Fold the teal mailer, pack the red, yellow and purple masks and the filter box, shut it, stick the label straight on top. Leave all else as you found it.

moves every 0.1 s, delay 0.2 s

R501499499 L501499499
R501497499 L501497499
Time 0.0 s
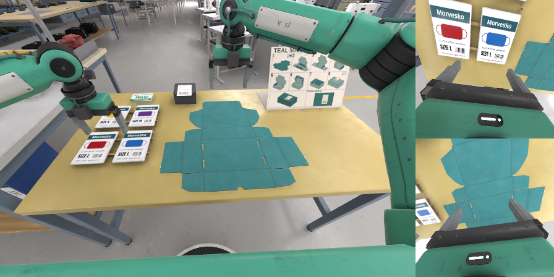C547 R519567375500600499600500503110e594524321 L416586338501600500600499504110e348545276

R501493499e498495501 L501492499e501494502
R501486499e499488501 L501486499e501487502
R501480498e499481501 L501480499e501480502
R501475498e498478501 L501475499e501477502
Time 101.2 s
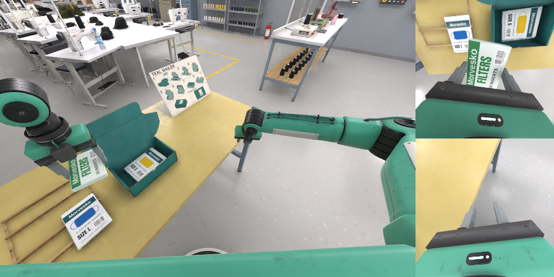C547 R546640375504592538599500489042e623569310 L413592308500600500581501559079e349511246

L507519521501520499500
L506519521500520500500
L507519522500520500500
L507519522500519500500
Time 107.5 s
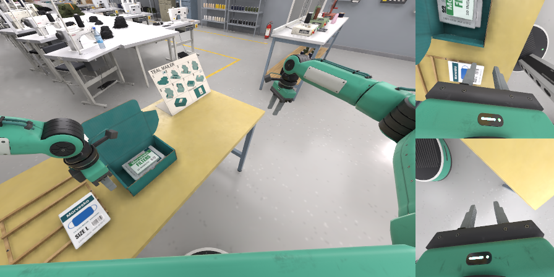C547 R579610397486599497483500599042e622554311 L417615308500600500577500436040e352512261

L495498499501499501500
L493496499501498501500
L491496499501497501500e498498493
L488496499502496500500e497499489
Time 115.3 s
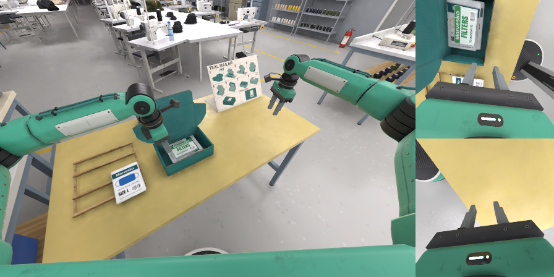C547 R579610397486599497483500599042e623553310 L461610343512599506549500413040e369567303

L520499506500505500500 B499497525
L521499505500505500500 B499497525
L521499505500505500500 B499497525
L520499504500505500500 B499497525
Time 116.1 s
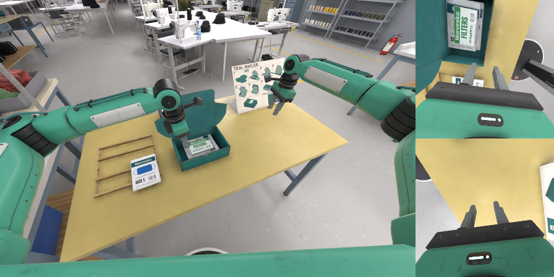C547 R579610396486599497483500599042e623553310 L478610348513599505536500407040e384568314

L517499502500504499500e517499509 B499497522
L516500502500504500500e515501508 B499497521
L516499502500504500500e516500508 B500498519
L516499501500504500500 B500498518
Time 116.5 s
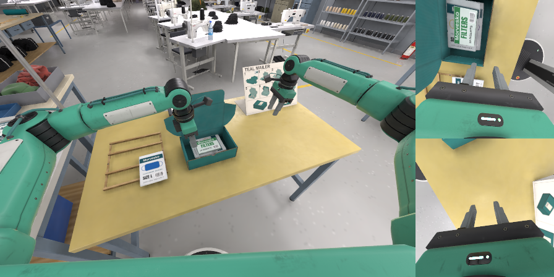C547 R579610396486599497483500599042e623553310 L485610349513599504530500405040e391568318

L514499501501503500500 B499498518
L513499500501503500500 B499498517
L512498499500503499500 B499498515
L511499500500503499500 B500498514
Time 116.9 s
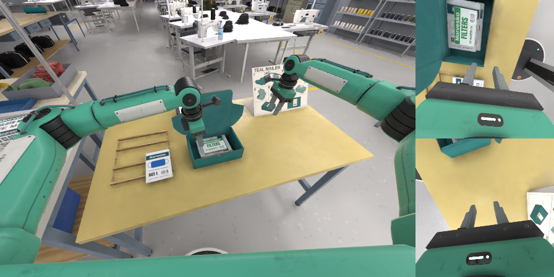C547 R579610396486599497483500599042e622553310 L492610350513599503525500403040e397567320

L510500500500503500500 B500499513
L509499500 B500499512
L508499499500502500500 B499499511
L507499499500502500500 B499499510
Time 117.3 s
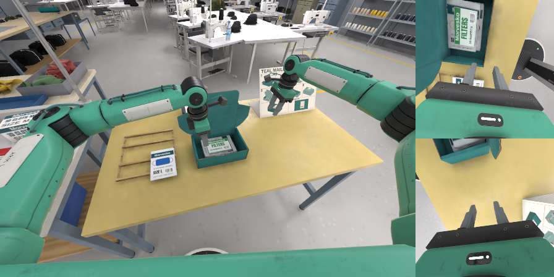C547 R579610396486599497483500599042e622553310 L497610350513599503520500402040e401567322

L506499499500502500500 B500499508
L505499499 B500499506
L503499500500501499500 B500499505
L502499499 B500499504
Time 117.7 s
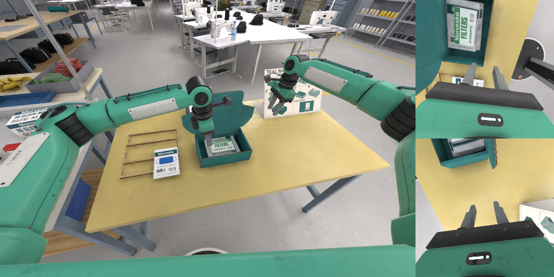C547 R579610397486599497483500599042e622553311 L500610351513599502518500402040e405567323

L501499498
B500500501
hold
hold
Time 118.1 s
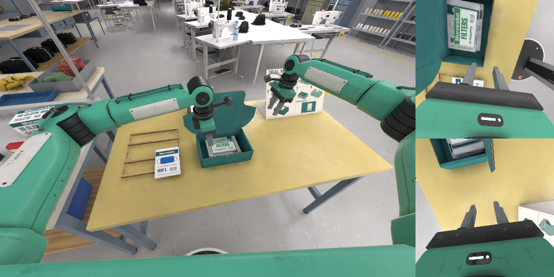C547 R579610396486599497483500599042e622553311 L501610351514599502517500401040e405567323

hold
R486499504500499500500 L485503504
R474499510 L470507509
R467498512500499500500 L456510514
R471498511500499500500 L451511516
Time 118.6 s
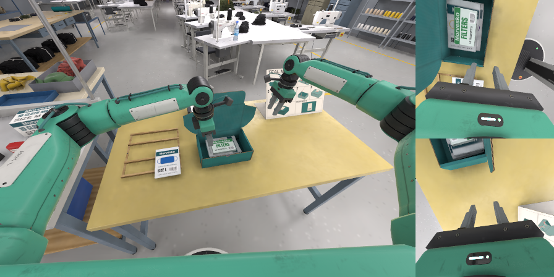C547 R578610397486599497483500599042e620553312 L499611351514599502517500401040e403568323

R483499505 L450509519500499500500
L450506522e472500485
R500499498501500500500 L455497529e479494489
L460490536501499501500
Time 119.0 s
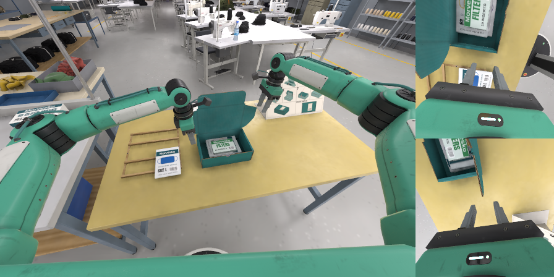C547 R567610402486599497481501598042e613554317 L481615358514599502518499402040e390570316

L468486540
L477487539
L496491534
L511495526
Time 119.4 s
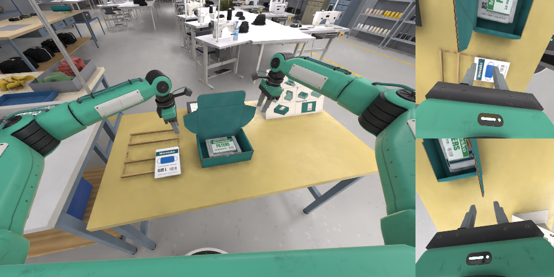C547 R567610402486599498481500598042e613554317 L463612373514599503519500402040e384567313

L513498514
hold
R499498499
hold
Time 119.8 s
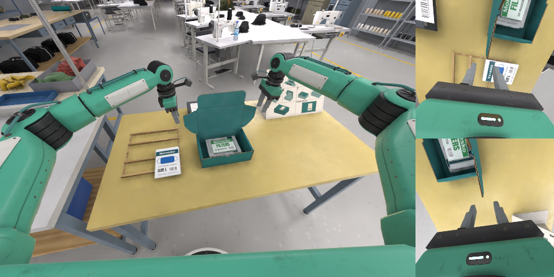C547 R567610402486599497481500598042e612554317 L464610384513599502519500402040e391566317

hold
hold
R487499496499500500492 L511499501499500499494
R475499494499500500488e487498507 L520498503499500499490
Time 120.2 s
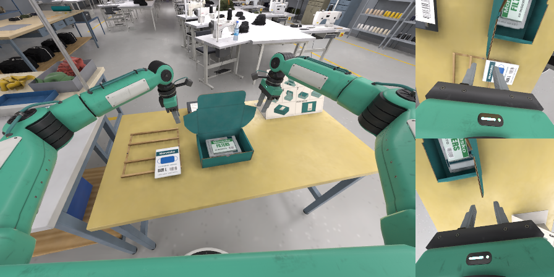C547 R567610402486599497481500598042e613554317 L464610385513599503519500402040e392566318

R472499493 L522499503
R478499495500500499500 L518499502500500500500
R487499496 L510499500
hold
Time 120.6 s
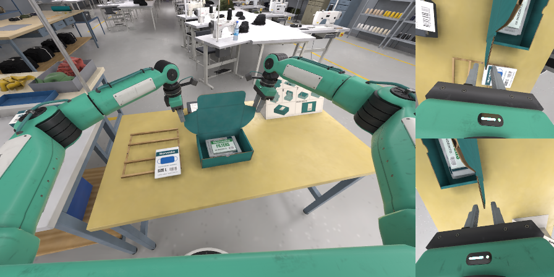C547 R559610400486599496481501598030e610553319 L471610386514599502519499402030e397566320

L499499499
R499498499500500500470 L500499499500500500470
hold
hold
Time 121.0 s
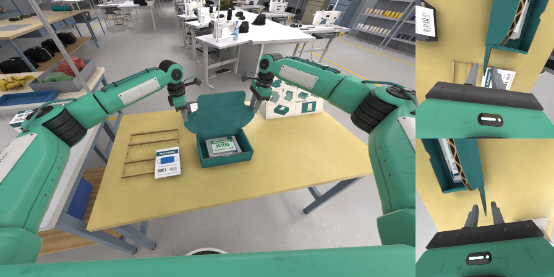C547 R556610400487599496481501598030e608553320 L474610386514599502519499402030e399566321

hold
R500499498500501500500 L499499498500499500500
R500499495500508500500 L500499496500492500500
R501499492500515500500 L501499493500485500500e496499498
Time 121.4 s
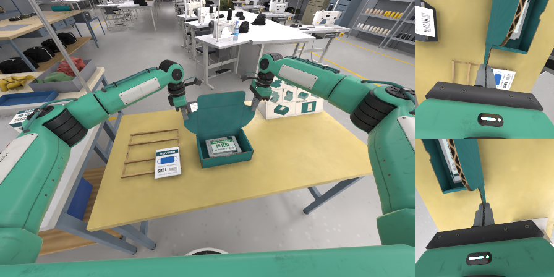C547 R556610400487599496481501598002e608553320 L474610386514599501519499402002e399566321

R501499491500518500500 L502499491500482500500
R500499491500518500500 L502499492500481500500
R499499491500519500500e507497495 L502499492500481500500
R499499491500519500500 L503499492500481500500
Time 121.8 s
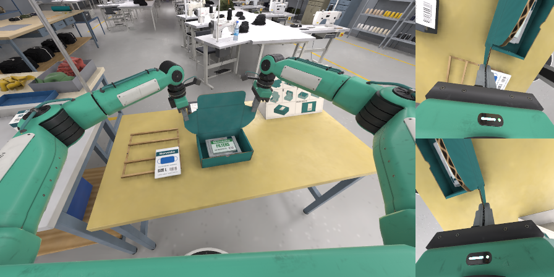C547 R556610398487599499499501600002e611553318 L474610384513599504535499406002e398565320

R498499491500519500500 L504499492500481500500e502499501
R498499491500519500500 L504499493500481500500
R497499491500519500500 L504499493500481500500
R497499491500519500500 L505499493499481500500
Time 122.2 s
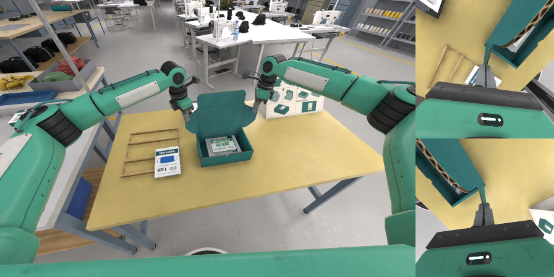C547 R556610395487599503525501597002e615551315 L476610381512599508559500419002e397565320

R496499492500519500500 L505499494499481500500
R496499492500519500500 L505499494500481500500
R496499492500519500500 L506499494500481500500
R495499493500519500500 L506499495500481500500
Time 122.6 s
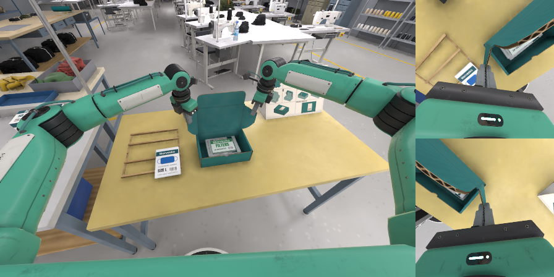C547 R554610391488599506551501586002e618551314 L478610379509599511579500438002e397566320

R495499493500519500500 L506499495500481500500
R494499494501519500500 L506499496500481500500e509498504
R494499494501519500500 L506499496500480500500e509496504
R494499494500519500500 L506499497499480500500e510498504
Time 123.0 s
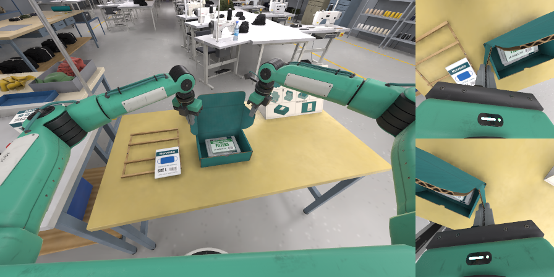C547 R552610389491599509572500570002e619551313 L481610377506599513592500461002e400566321

R493499495500519500500e495496503 L506499498499481500500e511500504
R493499495500519500500e494496503 L506499498499481500500e513501504
R493499496501519500500e494497504 L506499498500481500500
R493499496501520500500e494499504 L506499499500480500500
